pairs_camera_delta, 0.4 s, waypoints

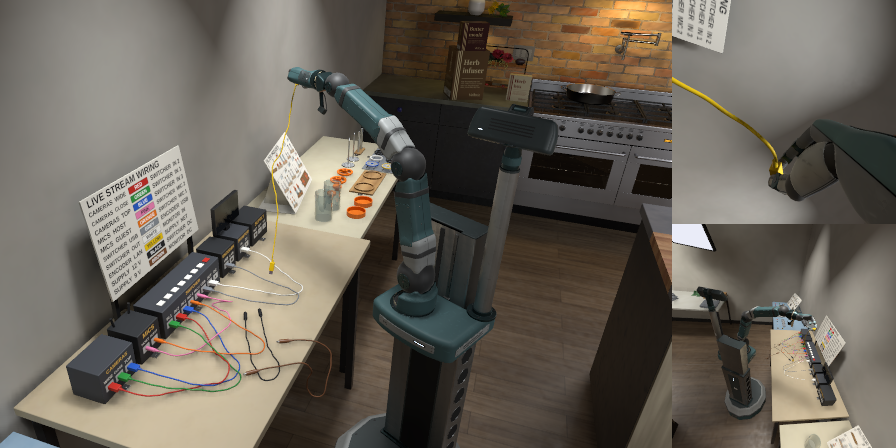R -130 -490 1860, -12 -17 98, -91 -37 -17, 2, tips 15 35 124, 16 59 125, 6 45 63. Base. Camera 2043, 3 -88 -48

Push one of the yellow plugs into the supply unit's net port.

position x=+3 y=-73 z=-40 rotation rx=+7.1 ry=-2.7 rz=+5.4 grip=-2 thumb thumb_x=+5 thumb_y=+26 thumb_z=-11 index index_x=+5 index_y=-26 index_z=-12 middle middle_x=+0 middle_y=+0 middle_z=+0 | base forward=+0 left=+0 turn_left=+0.0
